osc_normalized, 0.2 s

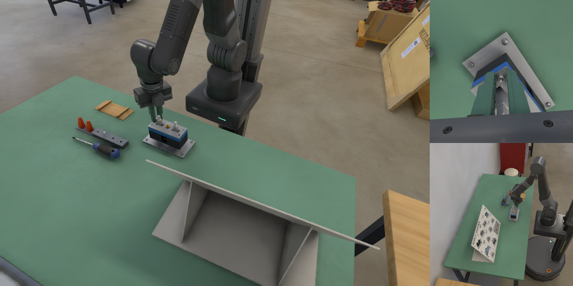R 378 -106 90, 0 0 -100, -89 46 0, 13. Base. Camera 852 330 612, -64 -28 -71, -46 88 7

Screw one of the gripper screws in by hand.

[0.003, -0.001, -0.001, 0.001, 0.001, 0.480, 1.00, 0.000, 0.000, 0.000]
